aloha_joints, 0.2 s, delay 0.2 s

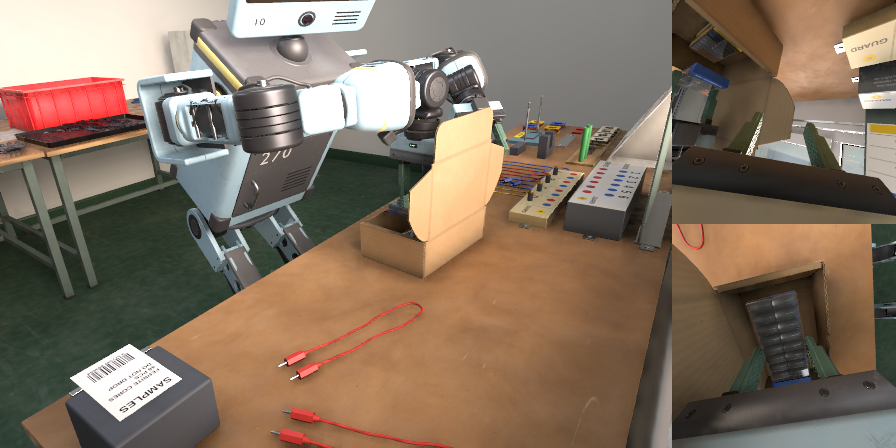R joints 130 11 -89 93 -84 93 -10, 483 11 120, 0 -2 -100, -100 -3 0, 56. L joints 139 73 -104 132 -112 37 31, 524 212 178, 64 -52 -57, 63 77 1, 58. Torso joints 306. Base. Camera 978 -711 445, -65 64 -40, 71 70 -5
[2.427, 1.282, -1.812, 2.297, -1.951, 0.641, 0.547, 0.52, 2.269, 0.188, -1.561, 1.619, -1.460, 1.618, -0.167, 0.51, 0.306, 0.000, 0.000, 0.000]

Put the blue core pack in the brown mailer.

[2.427, 1.284, -1.812, 2.298, -1.950, 0.640, 0.546, 0.52, 2.174, 0.122, -1.634, 1.568, -1.563, 1.534, -0.148, 0.47, 0.306, 0.000, 0.000, 0.000]
